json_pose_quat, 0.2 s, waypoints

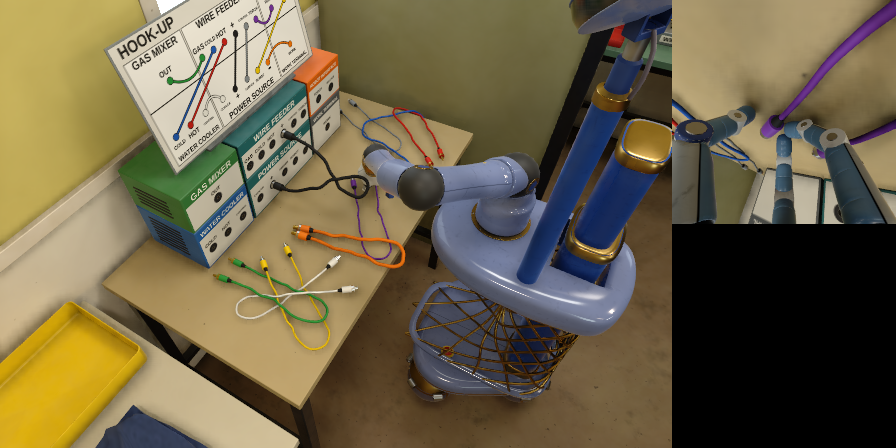R 483 -25 815, 28 -43 -86, 83 56 -1, 27, tips 0 -43 147, 7 5 145, -10 6 146. Base. Camera -33 956 1911, 36 -53 -76, -85 -52 -4
{"arm": {"position": [0.483, -0.025, 0.815], "rotation": [0.234, 0.450, 0.853, -0.128], "gripper": 0.027, "thumb": [0.000, -0.043, 0.147], "index": [0.007, 0.005, 0.145], "middle": [-0.010, 0.006, 0.146]}, "base": [0.000, 0.000, 0.000]}

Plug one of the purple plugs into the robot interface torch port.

{"arm": {"rotation": [0.233, 0.446, 0.855, -0.126], "gripper": 0.000, "thumb": [0.000, -0.014, 0.147], "index": [0.005, 0.002, 0.145], "middle": [-0.005, 0.003, 0.145]}}
